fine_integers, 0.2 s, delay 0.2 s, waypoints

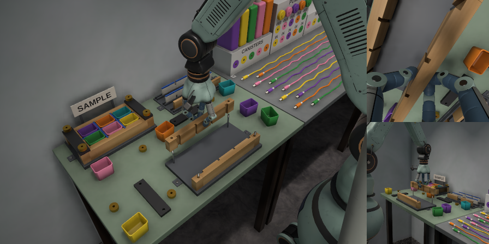R 408 81 898, 0 0 -100, 100 -1 0, 10, tips 0 -25 146, 6 4 144, -4 5 145. Base. Camera -93 534 1496, 59 -46 -67, -65 -76 -5
40804,8051,89790,22354,22054,-44,974,0,-2521,14557,612,449,14352,-364,453,14467,0,0,0

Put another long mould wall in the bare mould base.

40868,8030,88877,22361,22061,-24,2602,0,433,12921,-2338,-1366,11508,2694,-1589,11290,-3,-27,0
